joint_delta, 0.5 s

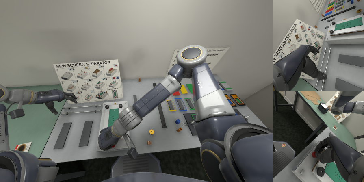R joints 2 95 -114 118 69 -31 22, 192 109 100, 0 1 -100, -26 97 1, 0, tips 15 44 122, 23 55 125, 6 55 123, -10 40 64, -21 39 58. L joints 85 54 -57 101 85 -99 -44, 393 359 173, 0 0 -100, -65 76 0, 86, tips 15 4 125, 23 -97 126, 7 -97 125, -10 -40 66, -22 -39 60. Torso joints 568. Base. Head -6 52. Camera 107 -7 623, 62 -6 -78, -10 -99 0

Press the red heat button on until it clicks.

R495468477483463503506500t501505499i500496499m500497500r500501495l501501495 L498503501495502500499499t500500500i500500500m500501500r500500500l500500500 T498 B500500500
